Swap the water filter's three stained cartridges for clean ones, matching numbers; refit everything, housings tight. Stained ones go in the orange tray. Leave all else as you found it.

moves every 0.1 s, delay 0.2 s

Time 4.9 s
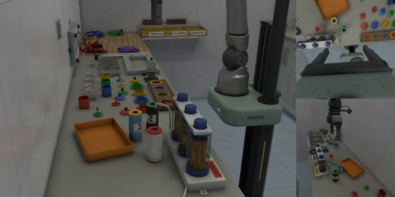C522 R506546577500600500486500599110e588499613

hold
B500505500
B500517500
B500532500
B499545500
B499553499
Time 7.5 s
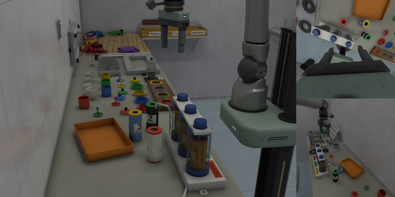C522 R521569524500600500429500571078e599498569

R520552479500457500500
R519548481499460500500
R516536485499469500500
R511524490500479500500
R505512495500489500500
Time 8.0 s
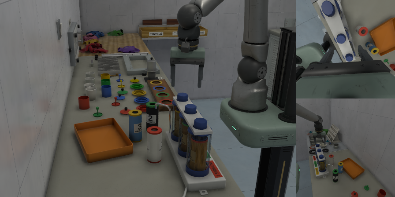C522 R532594513500600500400500505078e596499566

hold
hold
hold
hold
hold
hold
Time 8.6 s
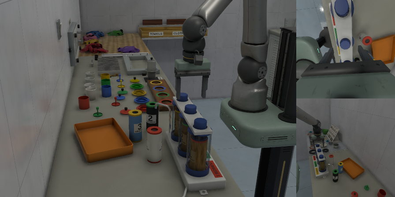C522 R534601511500600500401500485078e594499564

R499500501
hold
R500500500
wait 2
R501508500
R502518499
R501527499
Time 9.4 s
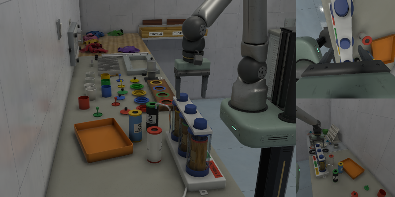C522 R534601511500600500401500485078e594499564

R501531500
R500525500
R500516500
R500508500
hold
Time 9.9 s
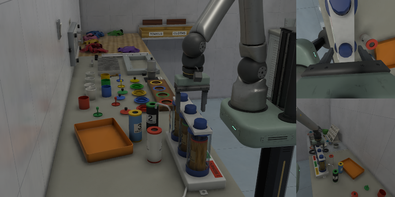C522 R535615511500600500401500485078e586501560

hold
hold
R500500500500500500470
hold
hold
hold
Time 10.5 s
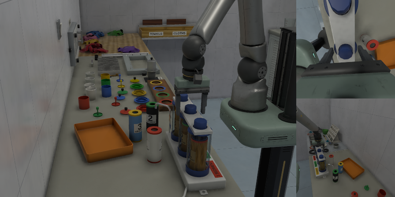C522 R535616511500600500401500485058e586501559

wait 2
R500494500
R500485500
R500475500
R499467499500501500500
R489467494500507500500
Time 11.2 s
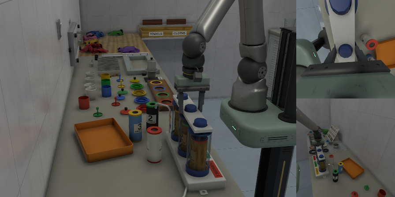C522 R535613511500600500401500485058e588500561

R473474486500516500500
R457485480500524500500
R449495476500529500500
R447505474500531500500
R447516474500531501500
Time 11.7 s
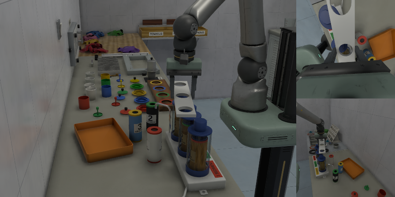C522 R524598505500600500400500508058e585501559

R448523475499530501500
R450526475499529501500
R451528476500528501500
R454531477500527501500
R459538479499524501500
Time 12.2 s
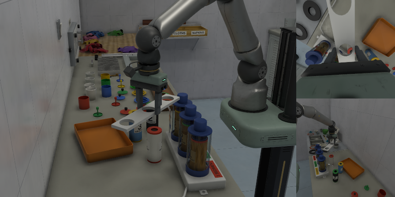C522 R493608490500600500425500566058e556518540

R466546483499520501500
R473552486499516500500
R479555490500512500500
R486557493500508501500
R494559497
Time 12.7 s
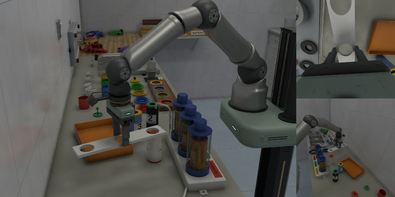C522 R475629480501600500454500589058e543536529

R499554500
R501543501
R501529500
R500516500
R500507500
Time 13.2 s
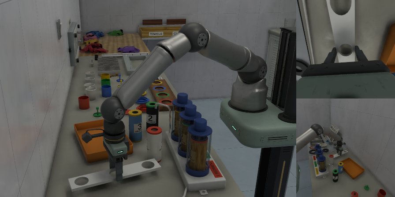C522 R471658479500600500460500592058e535552523

hold
hold
R500500500
hold
R500500500500500500517
hold
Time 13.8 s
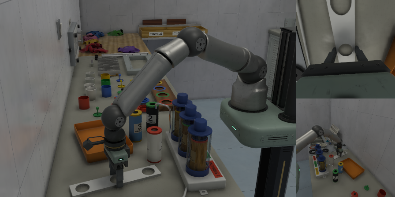C522 R472663478500600500460500592058e534555522

hold
hold
R500495500
R500486500
R505474500500504500500
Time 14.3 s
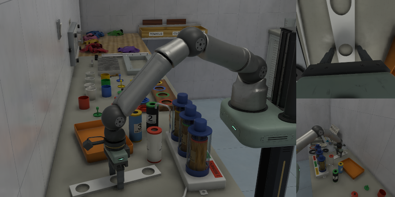C522 R472663478500600500460500592075e534555522

R514463501500510500500e519470501
R524456501500516500500e527461501
R530452500500520500500e532458503
R532451501500522499500e535459505
R534451502500522499500e536462507
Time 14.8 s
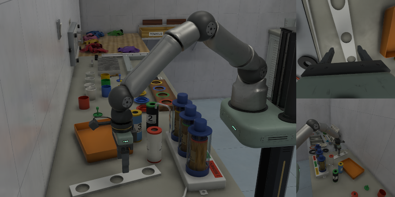C522 R481642479499600500481500598075e545537523

R534451502500522500500
R533451502501523500500
R533451501501523499500
R533451501500522499500
R536456501500524499500
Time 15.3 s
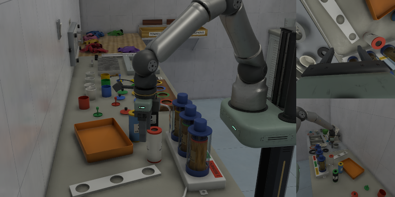C522 R499615480500600500524500597075e565518529

R540465501500527500500
R546477501500531500500
R554489503500536499500
R555502503501537499500
R550512502501534500500
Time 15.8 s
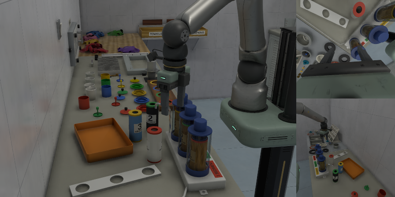C522 R523599481500600499572501570075e584506540

R536521501500526500500
R518530501500513499500
R505532500500504499500
R500526499
R500515500
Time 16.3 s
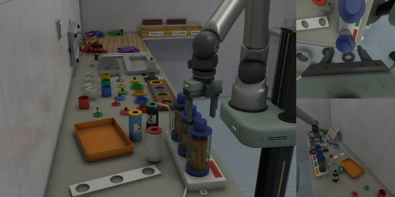C522 R539609482500600500593500538075e591504542

R500506500
hold
hold
hold
R500500500500500500460
R500500500500500500460
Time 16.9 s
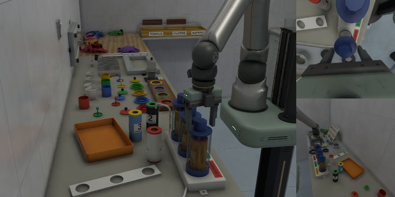C522 R539615482500600500593500538075e589506539

R500500500500500500471
hold
R500500501500490500500
R500500501500472500500
R500500500500456500500
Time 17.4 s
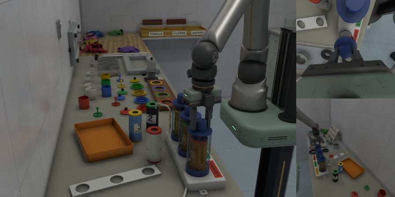C522 R539615482500600500592500539041e589506539

R500500500500445500500
R500500500500441500500
R500500500500441500500
R500500500500442500500
R500500500500442500500
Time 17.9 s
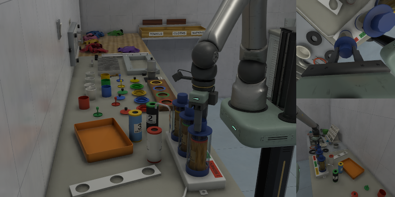C522 R539615482500600500525500597041e585505541

R500500500500441500500
R500500500500441500500
R500500500500441500500
R500500500500441500500
R500500500500442500500e497500503
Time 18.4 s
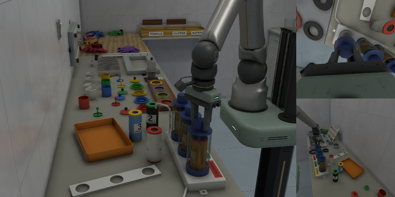C522 R539615482500600500424500565041e582505544

R500500500500442500500
R500500500500441500500
R501500500500441500500
R501500500500441500500
R501500500500442500500
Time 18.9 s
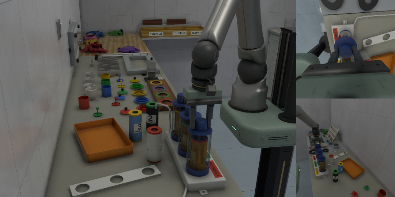C522 R539614482500600500408500460041e579506546

R501500500500445500500
R501500500500450500500
R501500500500463500500
R501500500500483500500
hold
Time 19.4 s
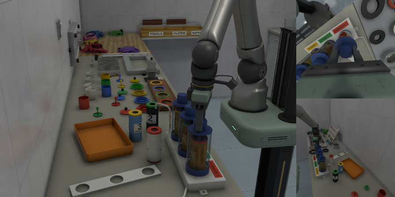C522 R539614482500600500485500401041e576506549

hold
R501500500500500500511
hold
hold
hold
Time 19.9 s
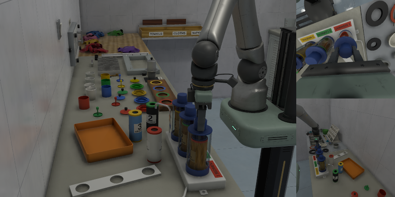C522 R539614482500600500494500400052e575506549

R500500500500504500500
R500500500500520500500
R500500500500537500500
R500500500500549500500
R500500500500556500500
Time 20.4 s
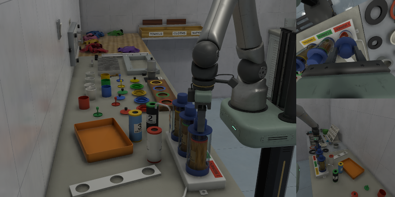C522 R539614482500600500473500404052e576506548

R500500500500558500500
R500500500500559500500
R500500500500559500500
R500500500500558500500
R500500500500558500500e509500493
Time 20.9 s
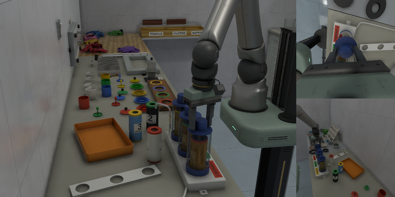C522 R539614482500600500406500466052e579505546

R500500500500559500500
R500500499500559500500
R500500500500559500500
R500500500500558500500
R500500500500558500500
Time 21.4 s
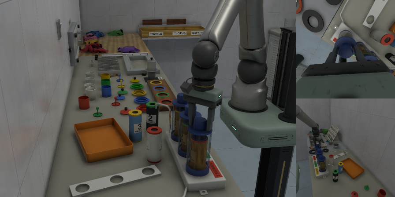C522 R539614482500600500428500570052e583505543

R500500500500559500500
R500500500500559500500
R500500500500558500500
R500500500500558500500
R500500500500553500500
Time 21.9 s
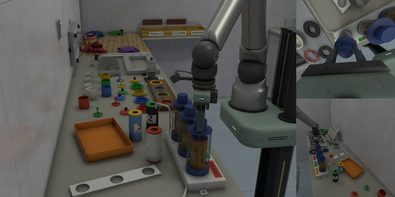C522 R539614482500600500531500595052e586505541

R500500500500544500500
R500500500500527500500
hold
hold
hold
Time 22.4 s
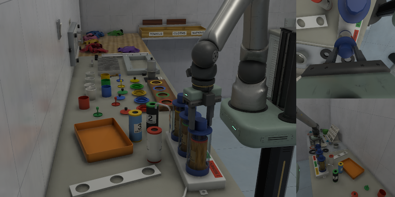C522 R539614482500600500593500537052e589506539

R500500500500500501479
hold
hold
hold
R500500500500489500500
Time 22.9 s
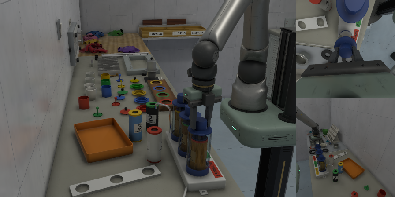C522 R539614482500600500593500537041e589506539

R500500500500471500500
R500500500500456500500
R501500500500447500500
R501500500500443500500
R500500500500442500500
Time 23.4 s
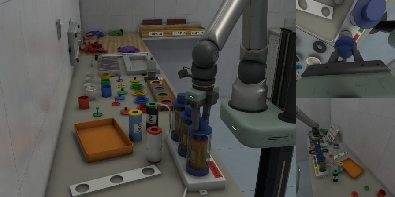C522 R539614482500600500555500583041e587505541

R500500500500441500500
R500500500500441500500e497500502
R501500500500441500500
R501500500500441500500
R500500500500442500500
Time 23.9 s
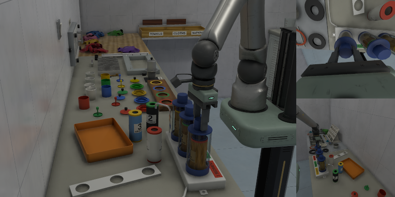C522 R539614482500600500449500586041e584505543

R500500500500442500500
R500500500500441500500
R501500500500441500500
R501500500500441500500
R500500500500441500500
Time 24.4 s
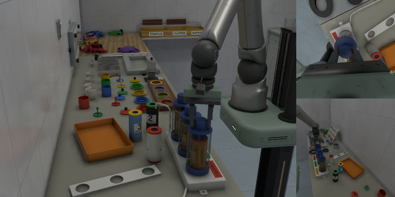C522 R539614482500600500400500504041e581505545

R500500500500441500500
R500500500500442500500
R501500500500445500500
R501500500500450500500
R501500500500464500500
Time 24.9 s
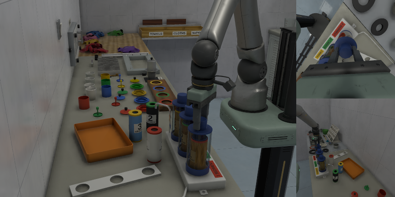C522 R539614482500600500461500408041e577506548

R501500500500483500500
hold
hold
R501500500500500500511
hold
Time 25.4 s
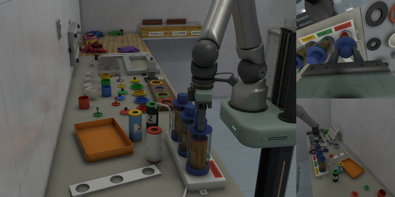C522 R539614482500600500493500400041e575506549

hold
hold
R499500500500504500500
R499500500500520500500
R500500500500537500500
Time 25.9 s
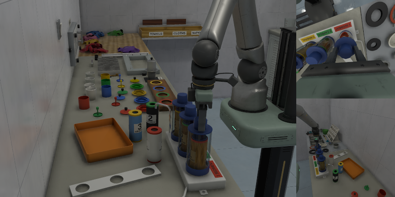C522 R539614482500600500491500400052e576506549

R500500500500549500500
R500500500500556500500
R500500500500558500500
R500500500500558500500e510499493
R500500500500559500500
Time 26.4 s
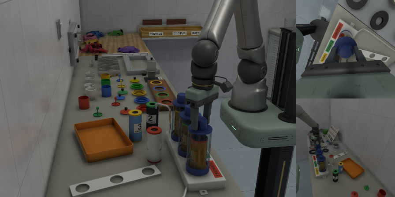C522 R539614482500600500416500446052e579505547

R501500499500559500500
R500500500500559500500
R500500500500558500500
R500500500500558500500
R500500500500559500500
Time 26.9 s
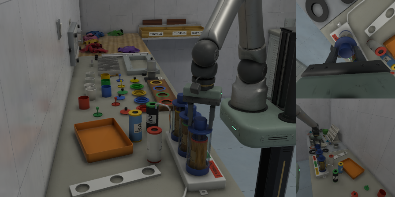C522 R539614482500600500409500542052e582505545

R500500500500559500500
R500500500500559500500
R500500500500558500500
R500500500500558500500
R500500500500559500500
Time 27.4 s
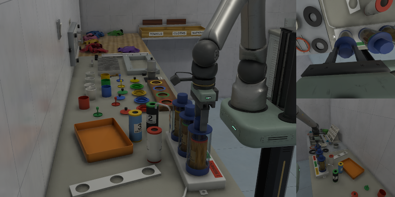C522 R539614482500600500509500600052e586505542

R500500500500558500500
R500500500500553500500
R500500500500545500500
R500500500500526500500
R500500500500509500500
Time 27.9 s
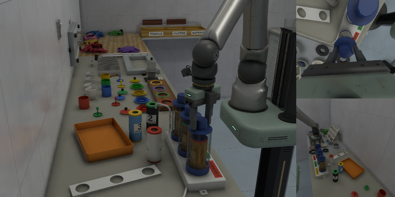C522 R539614482500600500590500544052e589505540

hold
hold
R500500500500499500479
hold
hold
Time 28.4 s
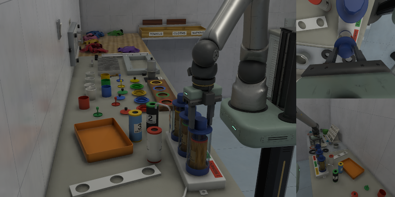C522 R539614482500600500593500537052e589505540

hold
R500500500500497500500
R500500500500482500500
R500500500500466500500
R500500500500454500500
R500500500500448500500
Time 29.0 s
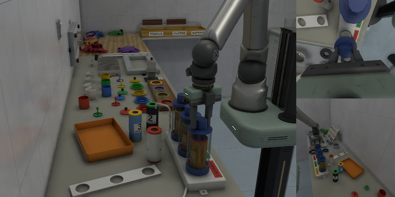C522 R539614482500600500588500548041e588505540

R500500500500445500500
R500500500500445500500e497500503
R500500500500445500500
R500500500500445500500
R500500500500445500500
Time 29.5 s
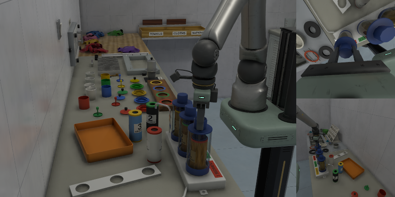C522 R539613482500600500500500600041e585505542

R500500500500445500500
R500500500500444500500
R500500500500444500500
R500500500500445500500
R500500500500445500500
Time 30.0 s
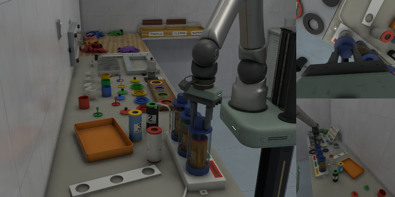C522 R539613482500600500413500549041e582505545

R501500500500445500500
R501500500500445500500
R501500500500445500500
R501500500500445500500
R501499500500445500500e497500502
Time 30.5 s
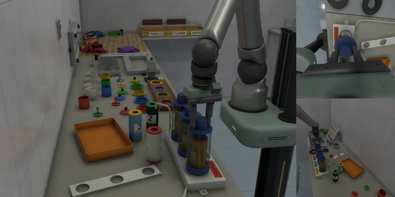C522 R539613482500600500409500459041e580505547

R501499500500446500500
R501497500500450500500
R501496500500458500500
R500497500500476500500
R499499500500492500500
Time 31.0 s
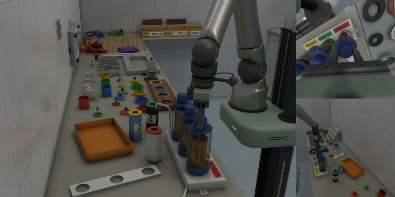C522 R539612482500600500495500400041e577505549

hold
hold
R500489500
R500477500
R500461500
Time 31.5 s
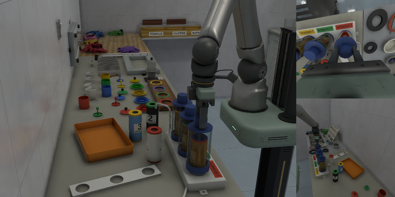C522 R539612482500600500509500400041e577505550

R500449500
R501443500
R500442500
R496448498500502500500
R490458496500506500500
